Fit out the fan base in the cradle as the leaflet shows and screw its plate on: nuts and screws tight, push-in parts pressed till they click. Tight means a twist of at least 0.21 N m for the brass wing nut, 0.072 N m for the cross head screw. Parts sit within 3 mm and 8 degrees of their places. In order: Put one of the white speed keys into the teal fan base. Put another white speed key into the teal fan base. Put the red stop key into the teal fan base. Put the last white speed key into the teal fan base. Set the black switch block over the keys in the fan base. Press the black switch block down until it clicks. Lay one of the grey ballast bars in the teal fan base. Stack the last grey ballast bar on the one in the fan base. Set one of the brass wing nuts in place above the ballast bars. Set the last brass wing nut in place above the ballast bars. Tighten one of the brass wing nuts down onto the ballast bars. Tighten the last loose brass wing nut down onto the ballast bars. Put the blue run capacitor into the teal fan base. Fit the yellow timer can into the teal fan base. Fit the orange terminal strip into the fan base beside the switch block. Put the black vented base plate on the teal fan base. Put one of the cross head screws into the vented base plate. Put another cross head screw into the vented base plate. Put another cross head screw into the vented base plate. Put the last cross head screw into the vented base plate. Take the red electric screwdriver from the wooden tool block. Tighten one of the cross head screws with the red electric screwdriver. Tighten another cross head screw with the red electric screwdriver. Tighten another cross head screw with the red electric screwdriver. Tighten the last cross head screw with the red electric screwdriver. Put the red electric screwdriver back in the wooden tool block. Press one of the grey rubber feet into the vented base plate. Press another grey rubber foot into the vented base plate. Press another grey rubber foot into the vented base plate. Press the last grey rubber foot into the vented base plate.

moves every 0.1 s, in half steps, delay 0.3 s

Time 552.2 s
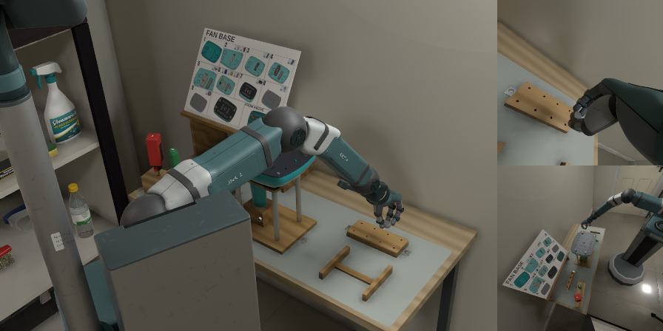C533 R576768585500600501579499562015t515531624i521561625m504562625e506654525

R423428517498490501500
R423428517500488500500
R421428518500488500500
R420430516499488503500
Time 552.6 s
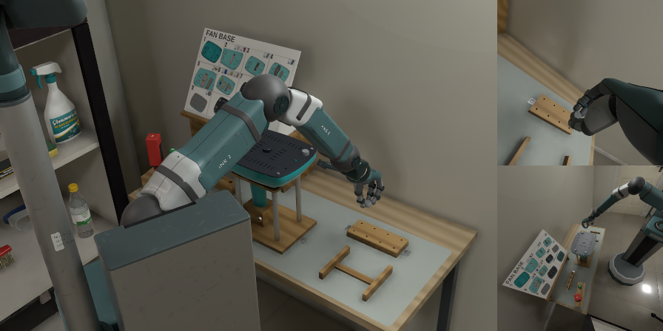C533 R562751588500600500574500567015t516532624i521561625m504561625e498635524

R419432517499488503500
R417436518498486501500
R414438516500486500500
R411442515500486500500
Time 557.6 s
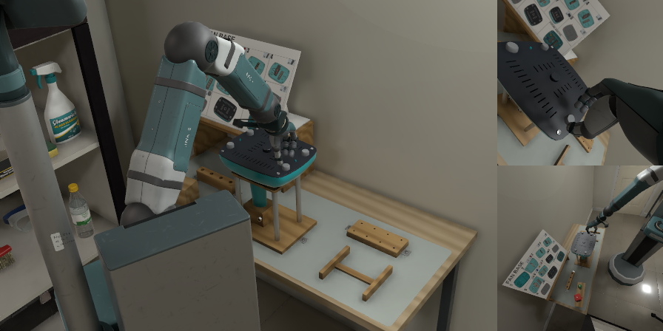C533 R508718597501600499548501588033t515523624i521571625m504571625e466604516

R455464419501502502500t500490498m500513499
R454468415t500497499
R453468413499502503500
R454468415499502503500
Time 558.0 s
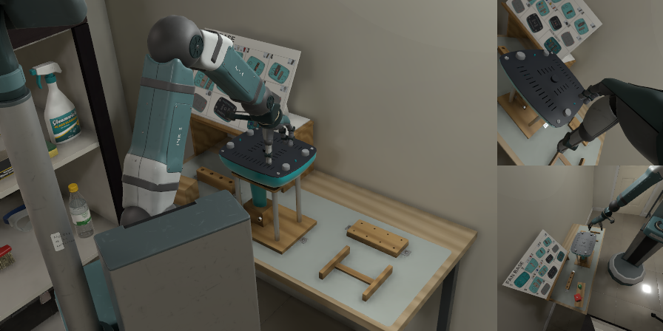C533 R503708588501600499549500587096t515491624i521604625m504601626e459596504

R460474425501502502500
R467480438
R482488464
R493496488498500501500
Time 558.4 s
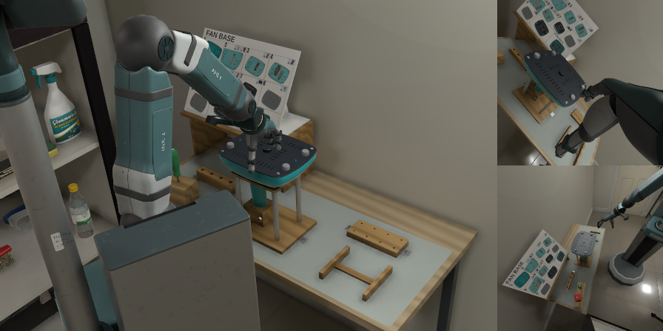C533 R494701570500600500551500586096t515488623i521606624m504606625e449590486

hold
hold
hold
hold
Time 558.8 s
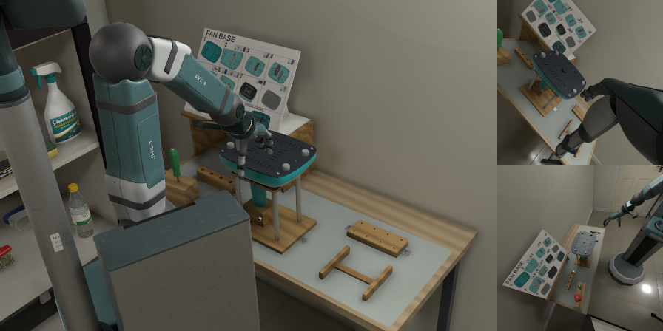C533 R489698561500600501551499586096t515488623i521606624m504606625e443589476

hold
hold
hold
hold
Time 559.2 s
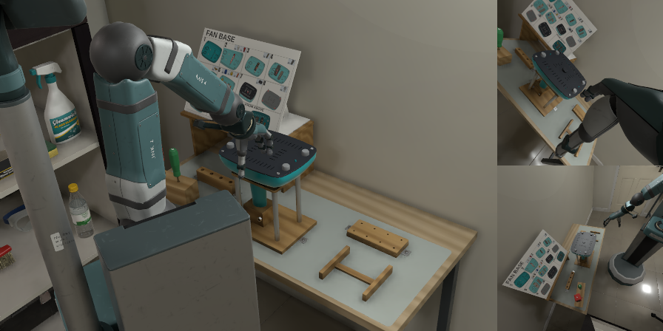C533 R489698561500600500551500586096t515488623i521606624m504606625e443589476

hold
hold
hold
hold
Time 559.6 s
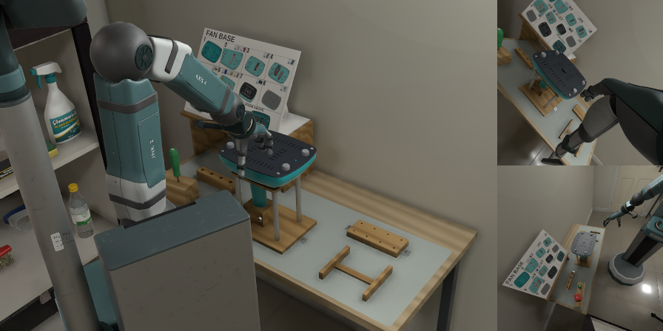C533 R489698561500600500551500586096t515488623i521606624m504606625e443589476

hold
hold
hold
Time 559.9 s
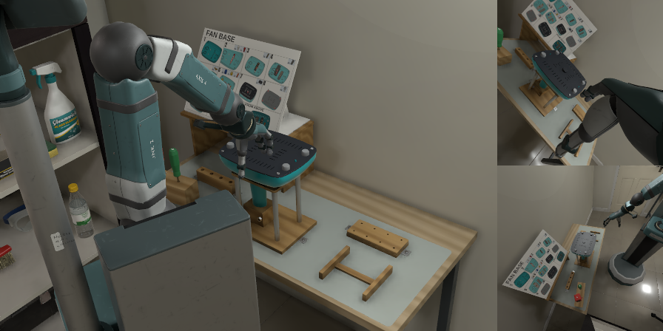C533 R489698561500600500551500586096t515488623i521606624m504606625e443589476

hold
hold
hold
hold
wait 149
done
